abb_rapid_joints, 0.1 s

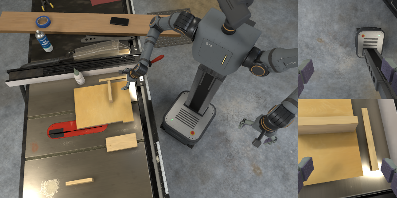R joints -27 45 118 3 -81 75, 369 -457 107, 26 -53 -81, -80 -59 13, 106. L joints 4 144 111 143 -76 13, 402 337 509, 0 0 -100, 0 -100 0, 106. Torso joints 896. Camera 885 128 1460, -34 -24 -91, -58 81 0
T_ROB_R: MoveAbsJ [-26.9,44.5,118.4,2.6,-81.4,75.4], vmax, fine, tool0;
T_ROB_R: g_MoveTo 106.0;
T_ROB_L: MoveAbsJ [3.5,144.5,111.4,143.3,-76.2,12.6], vmax, fine, tool0;
T_ROB_L: g_MoveTo 106.0;
Set_torso [895.9];

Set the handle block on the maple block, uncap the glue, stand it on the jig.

T_ROB_R: MoveAbsJ [-33.9,36.4,120.0,-13.0,-77.3,83.8], vmax, fine, tool0;
T_ROB_L: MoveAbsJ [3.4,144.5,111.3,143.4,-76.1,12.5], vmax, fine, tool0;
